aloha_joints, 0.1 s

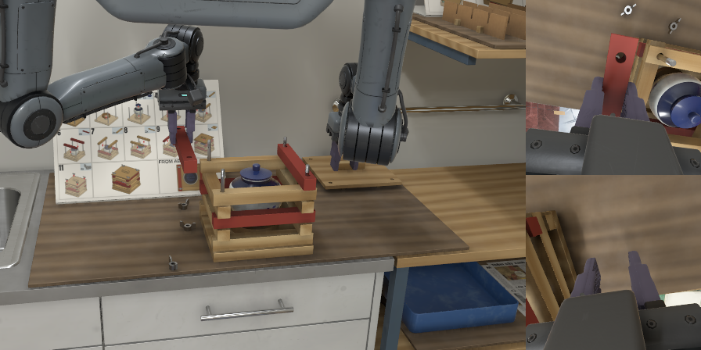R joints 2 -2 9 94 -24 -85 0, 472 -252 161, 17 5 -98, 26 -97 0, 36. L joints 3 15 -41 112 28 -101 30, 393 110 236, 16 5 -99, 27 -96 0, 25. Torso joints 772. Base. Camera -885 -87 680, 92 1 -38, 3 -100 4
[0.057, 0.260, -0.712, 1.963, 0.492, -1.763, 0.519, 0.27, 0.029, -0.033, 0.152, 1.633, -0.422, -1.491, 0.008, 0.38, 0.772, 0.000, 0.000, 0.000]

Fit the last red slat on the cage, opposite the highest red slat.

[0.076, 0.253, -0.728, 1.963, 0.488, -1.781, 0.536, 0.00, 0.028, -0.034, 0.152, 1.634, -0.422, -1.491, 0.008, 0.38, 0.772, 0.000, 0.000, 0.000]
